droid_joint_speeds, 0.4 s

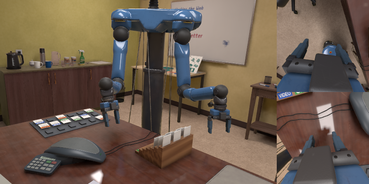R joints -9 14 96 13 -98 -44, 543 -88 109, 16 25 -96, 84 -55 -1, 61. L joints 42 6 104 0 -104 -20, 384 490 88, 8 7 -99, 38 -93 -4, 94. Torso joints 678. Base. Camera 1621 357 598, -93 -26 -25, -28 96 3

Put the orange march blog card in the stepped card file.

[0.42, -0.15, 0.19, -0.36, -0.43, -0.48, 0.35, 0.00, 0.00, 0.00, 0.00, 0.00, 0.00, 0.00, 0.000, 0.000, 0.000, 0.000]
